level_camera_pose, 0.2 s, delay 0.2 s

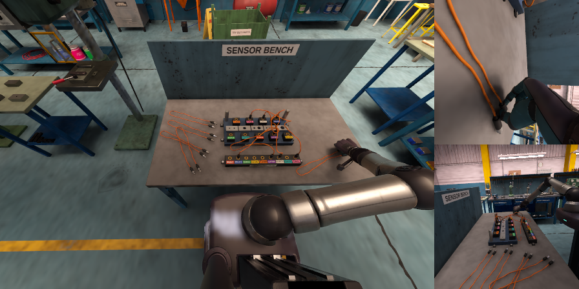R 740 750 441, 58 78 25, -40 0 92, 2, tips 15 35 123, 16 60 124, 7 44 65, -10 41 58, -21 40 53. Base. Head 0 57. Camera 763, 0 84 54, 100 0 0
R685687360558578525460500592002t500500500i500500500m500500500r500500500l500500500 B500500500 E500500

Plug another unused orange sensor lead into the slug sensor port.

R685686360558578525460500592000t501512496i502487495m500501498r499501498l500501499
